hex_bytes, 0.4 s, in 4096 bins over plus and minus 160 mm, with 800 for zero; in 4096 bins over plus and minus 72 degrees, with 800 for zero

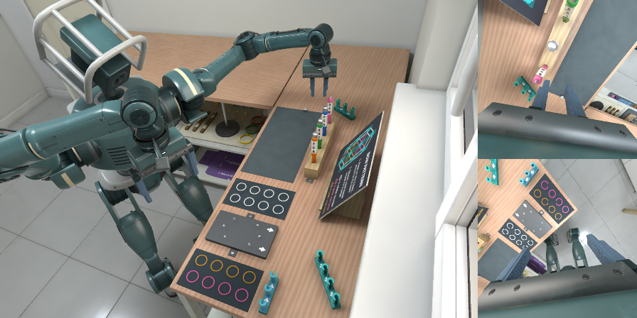R -225 537 503, 0 100 0, -81 0 -59, 110. L 195 691 1018, 0 100 0, -98 0 19, 30. Base. Camera 1638, -9 69 72, 99 13 0

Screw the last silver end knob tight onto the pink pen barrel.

80080080080080080000050C9098BF80680253CBA1800800800
